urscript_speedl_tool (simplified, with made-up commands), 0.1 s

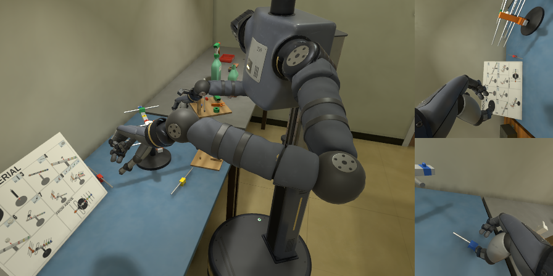R -145 719 1291, -24 96 -12, -61 -6 79, 28, tips 15 25 124, 24 68 126, 6 68 125, -10 40 67, -21 39 60. L -216 454 576, -62 74 -25, 51 15 -85, 27, tips 15 -25 124, 24 -68 125, 6 -68 125, -10 -40 66, -22 -39 60. Camera 792, 0 55 84, 100 0 0

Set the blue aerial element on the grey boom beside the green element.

right: speedl(in_tool([-0.005, 0.008, 0.003, 0.09, 0.10, 0.26]), a=5)
right: rq_move(181)
right: set_thumb([0.000, 0.000, 0.000])
right: set_index([0.000, 0.000, 0.000])
right: set_middle([0.000, 0.000, 0.000])
right: set_ring([0.000, 0.000, 0.000])
right: set_little([0.000, 0.000, 0.000])
left: speedl(in_tool([0.000, 0.000, 0.000, 0.00, 0.00, 0.00]), a=5)
left: rq_move(181)
left: set_thumb([0.000, 0.000, 0.000])
left: set_index([0.000, 0.000, 0.000])
left: set_middle([0.000, 0.000, 0.000])
left: set_ring([0.000, 0.000, 0.000])
left: set_little([0.000, 0.000, 0.000])
